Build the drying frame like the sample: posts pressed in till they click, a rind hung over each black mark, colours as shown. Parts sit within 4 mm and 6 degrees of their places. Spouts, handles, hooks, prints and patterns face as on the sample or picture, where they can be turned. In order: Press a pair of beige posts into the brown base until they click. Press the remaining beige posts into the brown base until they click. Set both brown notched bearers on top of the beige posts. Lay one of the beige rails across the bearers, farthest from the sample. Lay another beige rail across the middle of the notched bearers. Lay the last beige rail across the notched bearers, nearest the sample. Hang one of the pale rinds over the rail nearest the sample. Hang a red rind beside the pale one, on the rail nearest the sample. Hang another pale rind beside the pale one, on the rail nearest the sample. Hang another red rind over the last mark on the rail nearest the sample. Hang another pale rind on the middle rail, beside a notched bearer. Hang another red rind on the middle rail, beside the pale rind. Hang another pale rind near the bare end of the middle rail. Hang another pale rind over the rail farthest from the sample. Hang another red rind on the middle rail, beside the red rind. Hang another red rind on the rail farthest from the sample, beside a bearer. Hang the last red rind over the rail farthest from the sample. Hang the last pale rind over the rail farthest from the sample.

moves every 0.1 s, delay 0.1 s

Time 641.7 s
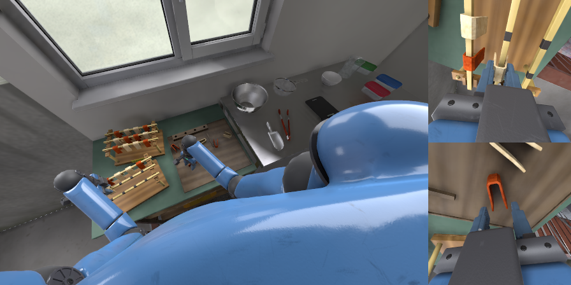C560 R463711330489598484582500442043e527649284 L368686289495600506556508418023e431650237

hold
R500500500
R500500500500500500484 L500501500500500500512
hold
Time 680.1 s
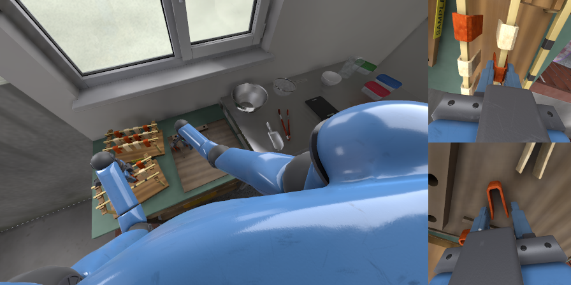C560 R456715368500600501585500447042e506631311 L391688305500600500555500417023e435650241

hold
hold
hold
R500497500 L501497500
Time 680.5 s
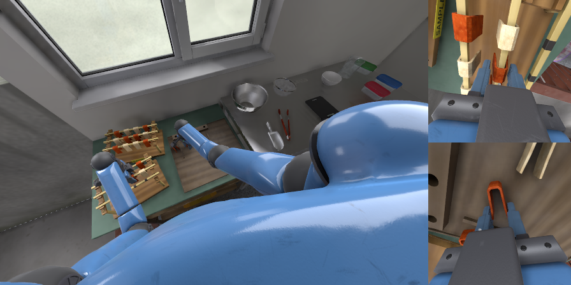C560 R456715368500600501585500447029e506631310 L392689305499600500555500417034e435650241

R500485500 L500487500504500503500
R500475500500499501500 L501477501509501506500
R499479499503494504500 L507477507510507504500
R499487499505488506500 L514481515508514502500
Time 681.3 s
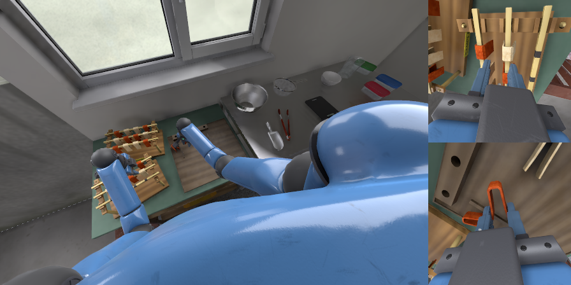C560 R455704368489599510593514467029e514639302 L399677316497598517533517407034e437650241

R499495497508485506500 L529502539498518496500
R499494497509486506500 L530503538497518495500
R499494497510486506500 L531504535497517494500
R499494497510486505500 L530504534496517494500
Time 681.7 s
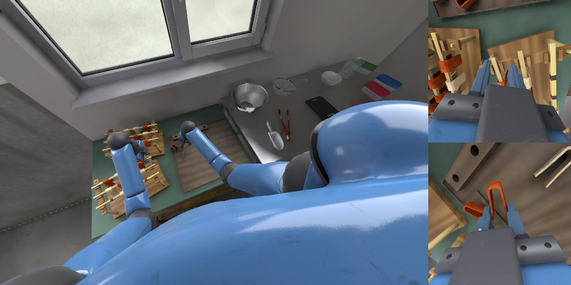C560 R455702366477595518596525490029e521644295 L412678332508599513507512401034e434647254

R499495497511487505500 L529503532495517493500
R498494497511487505500 L529501530495517492500
R498494497511487504500 L528500527496516492500
R499494497512487504500 L527498525496516492500
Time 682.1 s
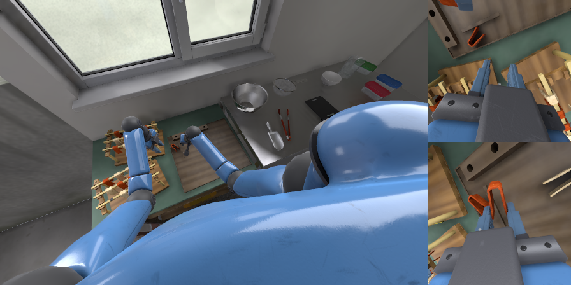C560 R454699365465589527593532515029e527648288 L425679347520598502482506402034e434639270

R499494496512487503500 L526496522496516491500
R499493496513488503500 L526493520496515491500
R499493496513488503500 L525491518495515491500
R499493497513488503500 L524489516496515490500
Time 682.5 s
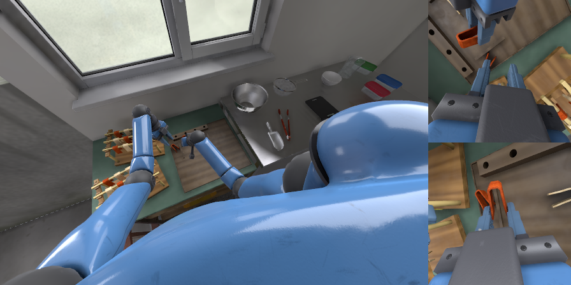C560 R453697364454581536587532539029e532650282 L437678357532594489459503409034e434628285

R499493497514489503500 L521489512497512491500
R500494496514490502500 L515490509497509493500
R500493496514490502500 L508493504498505496500
R499492497515490502500
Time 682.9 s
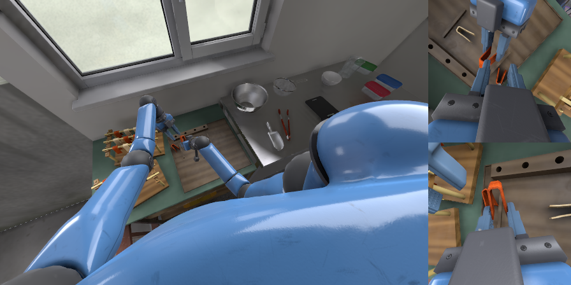C560 R453694362445571543577524559029e537651275 L446674363540588476443504418034e434614298

R499493497515490501500
R499492496515491501500 L500500500501500500500
R499492497516492501500
R500493497516492501500
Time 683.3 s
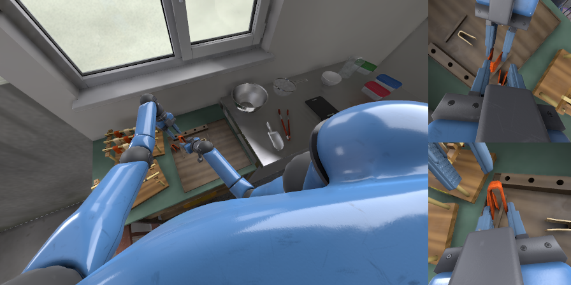C560 R453690361436560549567511574029e541652271 L447673363541588476442505419034e434613299

R500494497513493501500
R500496497510495501500
hold
R500499500502499500500
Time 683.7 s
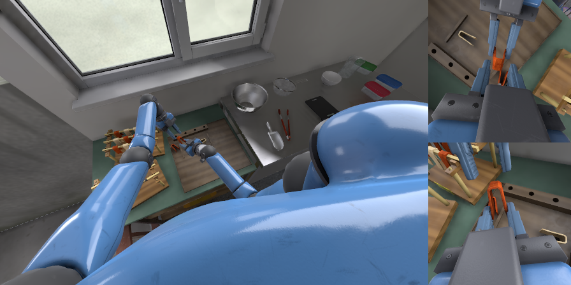C560 R453688360430548553559496581029e544652267 L447673363541588476442505419034e434613299

hold
hold
L504509497499500500500
L508517495499500499500
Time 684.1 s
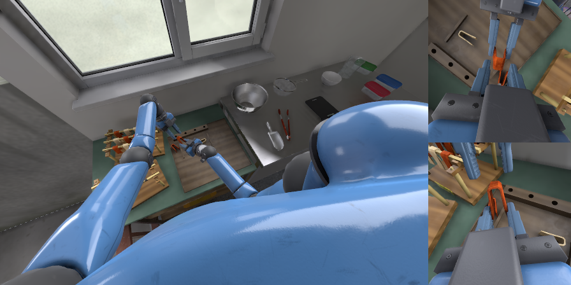C560 R453688360430547553558494581029e544652267 L447673363541588476442505419034e435613299

L509519495
L508516496499500500500
L505509497
L501502499
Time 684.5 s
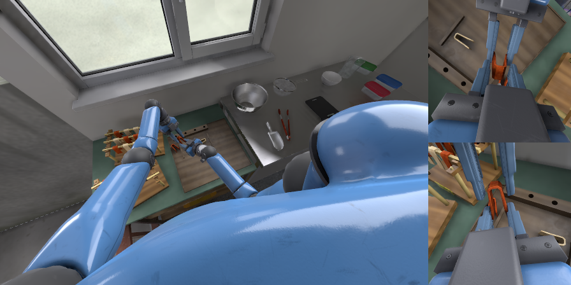C560 R453688360430547553558494581029e544652267 L450681361542587474442504419034e436613299

hold
L500500499500500500486
hold
L500500500
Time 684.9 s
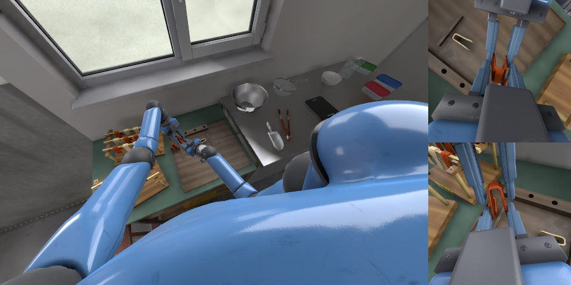C560 R453688360430548553558494581029e544652267 L451681361542587474442504419034e436614298

hold
hold
hold
R500500500500500500514
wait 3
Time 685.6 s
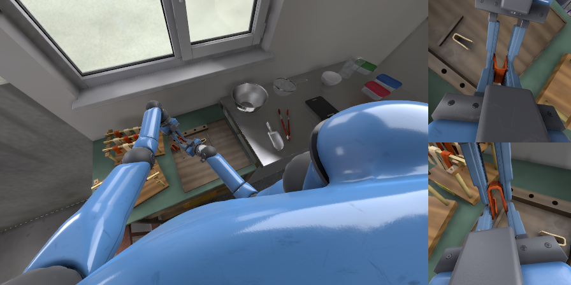C560 R453688360430547553558494581029e544652267 L451682361542587474442504419023e436613299

hold
hold
hold
hold
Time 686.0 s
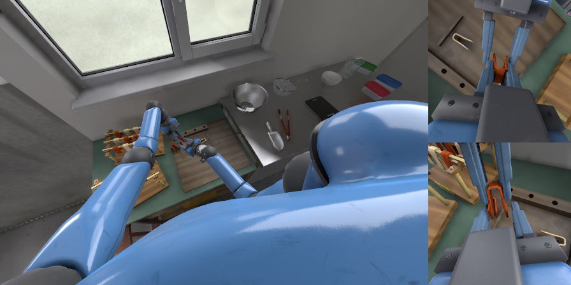C560 R453688360430548553558494581043e544652267 L451681361542587474442504419023e436613299

R500500499 L500498500
R503505498 L497493502
R505511496499500499500 L494490503501499500500
R502512497497501495500 L491492499504496503500
R498510498495502490500 L489497494506492506500
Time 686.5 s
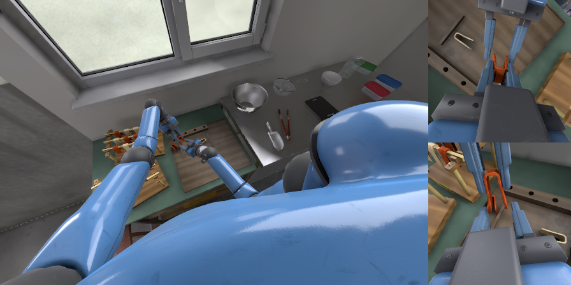C560 R454690359430548553558495581043e545652266 L449679362542587475442504419023e435613299

R494509500493503487500 L487498489508490508500
R491509501492504485500 L484497486509488509500
R490509502492504484500 L482496482509487509500
R488508502492504484500 L480495479508486508500
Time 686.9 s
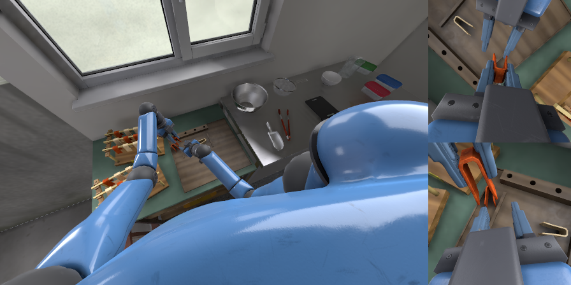C560 R451695359443565550560492579043e540652272 L443677358534594491454508412023e436629284

R487507503492504484500 L478494476508486508500
R486507503492504484500 L476492473508486508500
R487507502492504484500 L475491469508485507500
R487506501492504484500 L472491465508484506500
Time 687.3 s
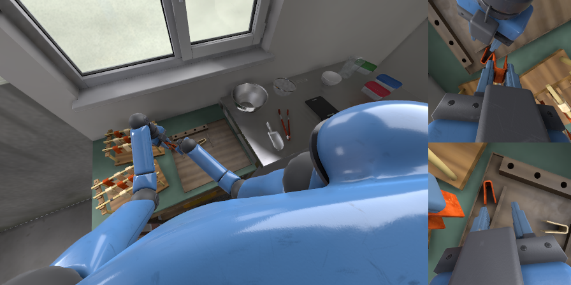C560 R446698360464582544562486577043e527649281 L434675347522597510472516405023e437641267

R488506501492504484500 L471490463507485505500
R488506502493504484500 L470489461506485505500
R490505501494504486500 L469490459506484505500
R493503501495503488500 L468491458505485504500
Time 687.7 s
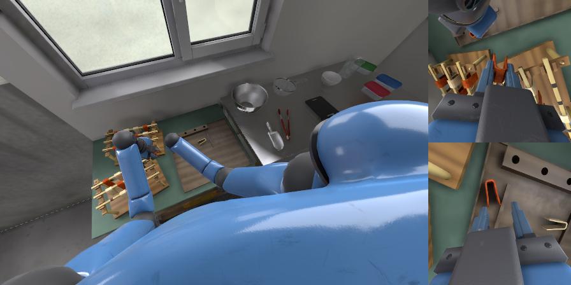C560 R441702361488593536563479575043e511642292 L421670331509596525494525403023e438649249

R496502500496502492500 L468491458504485503500
L468493457503485503500
L468495457501485502500
L468496457501486502500
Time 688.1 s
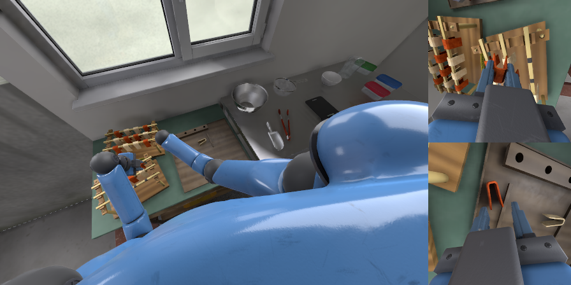C560 R439703361501595531563476574043e503635297 L407667312498595532515532406023e441652233

L467499457500486502500
L466502457499485501500
L465505458498485500500
L465509459497486499500
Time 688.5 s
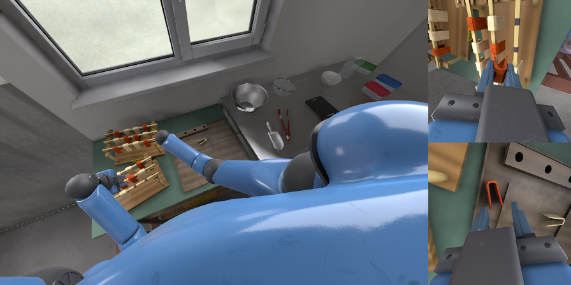C560 R438703361500595531563476574043e502636297 L393666293489594532535533412023e445652225

L469511464496487499500
L475511471496489500500
L484508481497493500500
L493504492
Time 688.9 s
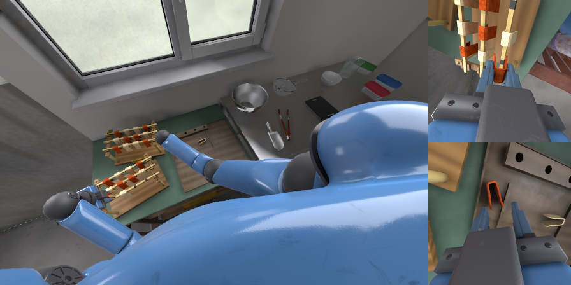C560 R438703361500595531563476574043e503636297 L380670277485596525552529420023e447652224

hold
hold
L500501501499500500500
L498507503496500498500
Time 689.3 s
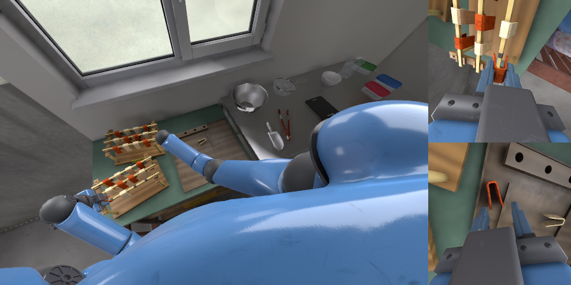C560 R438703361500595531563476574043e503636297 L378671275484596523554528420023e447652224

L497514505493500496500
L496521506491500494500
R500502500 L496526506490500493500
R500512500 L497525505491500494500
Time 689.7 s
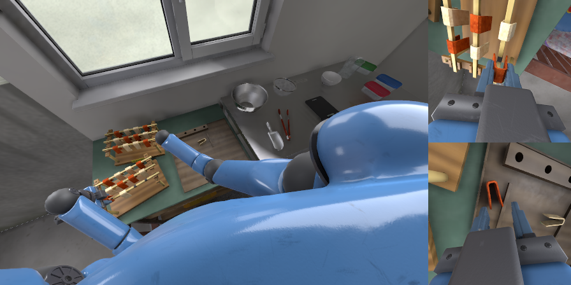C560 R438703361500595531563476574043e502636297 L377677277490598514555517418023e442652227

R500523500500501500500 L499521502493500495500
R500526500 L500516500495500496500
R500523499500501500500 L500511500496500497500
R500514499 L500506500
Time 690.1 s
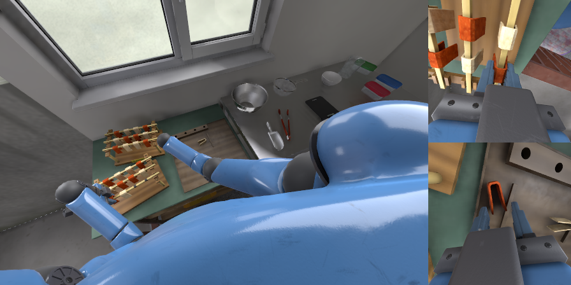C560 R438711361501595531563476574043e501634298 L376687278498600503556504417023e438652230

hold
hold
R500500500500500500484 L500500500500500500511
R500500500
hold
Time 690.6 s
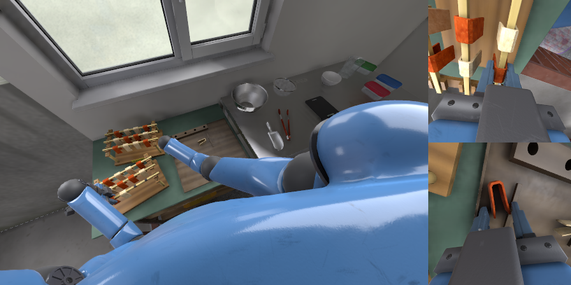C560 R438715361501595531564476573043e499633299 L376688278499600501556501417023e437652231

hold
hold
R501503499500500500500
R501500499 L500498500501499501500
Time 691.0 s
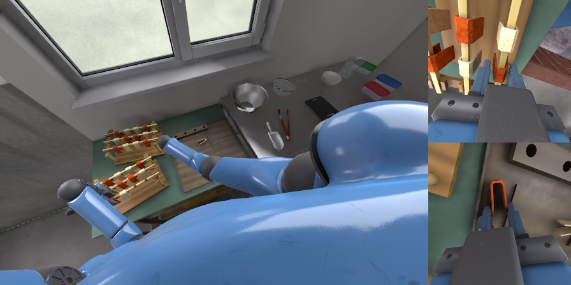C560 R438714362501595531564476573030e499633299 L376688279499600501556501417034e437652231

R501488499 L500489500505500504500
R501476499499499501500 L502480502509501506500
R500475499497494505500 L511475511513503503500
R502483498495489509500 L521475523515506500500
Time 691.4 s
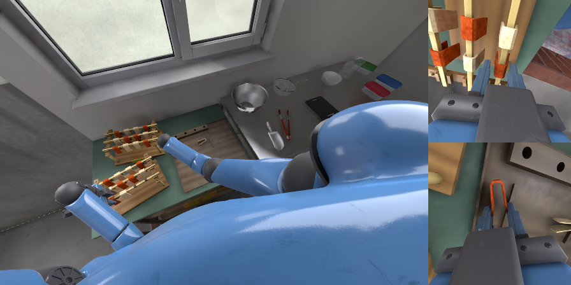C560 R438709361499595531564477574029e502635297 L376684278494600508555510417034e440652228

R503487499495486511500 L528483535512508496500
R503487499496486512500 L532491544509509493500
R503488499496486512500 L533496548506508491500
R503488498496486512500 L532499548504508490500
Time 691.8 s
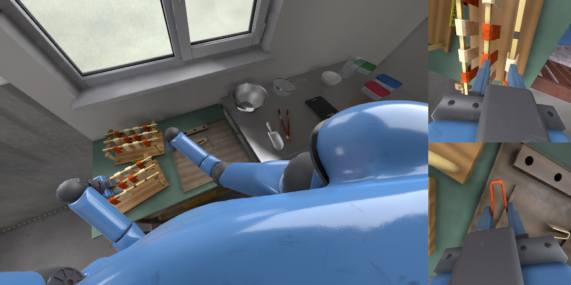C560 R439702361480595522551491586029e511641296 L387676293501596527547523415034e441652229

R504486498497486512500 L533501547502508489500
R505486498498487512500 L533502546501508489500
R506486498499487513500 L533501546500508488500
R506486498499487514500 L534500546499509487500
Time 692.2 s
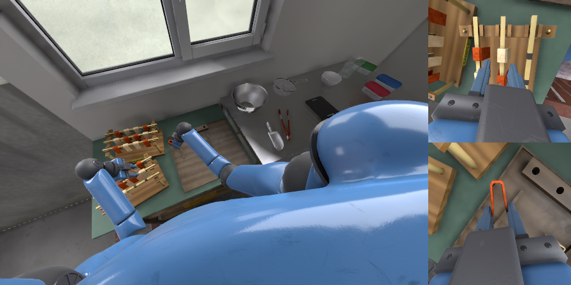C560 R441696360459591511532503595029e519644294 L402676314519594529540520410034e436651238

R506485498500488514500 L534499546498509486500
R505485498501488514500 L534498545498509485500
R505485498501488514500 L533495543498509485500
R505485498501489515500 L533492542498510484500
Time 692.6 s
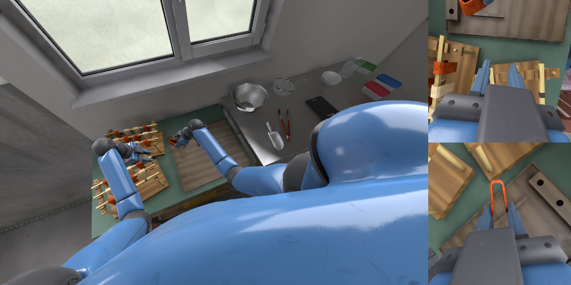C560 R443689358440580502512507599029e526646293 L417676333541588522530510405034e430646253

R506485498502489515500 L532488539497510484500
R506485497503490515500 L531486536497509484500
R504487498502492513500 L526486529498507486500
R503490499502494510500 L519488521499505489500
